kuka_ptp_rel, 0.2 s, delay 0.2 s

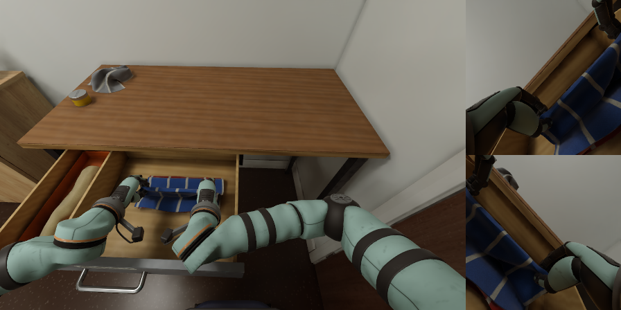R joints 69 13 -77 110 46 -141 147, 460 69 62, 43 -1 -90, 90 -4 43, 0, tips 14 35 102, 17 48 104, 3 47 104. L joints 19 71 -33 139 15 -73 98, 468 256 62, 43 -2 -90, -90 4 -43, 0, tips 13 -36 102, 18 -48 104, 3 -48 104. Torso joints 147. Base. Head 0 36. Camera 213 2 530, 64 0 -77, 0 -100 0

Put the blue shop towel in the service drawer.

R: PTP_REL {A1 -1.62, A2 -0.82, A3 -0.22, A4 -0.12, A5 -0.52, A6 -0.69, A7 0.11}
R: GRIP(0.1)
L: PTP_REL {A1 -1.12, A2 0.03, A3 -0.36, A4 0.15, A5 -0.21, A6 0.20, A7 0.03}
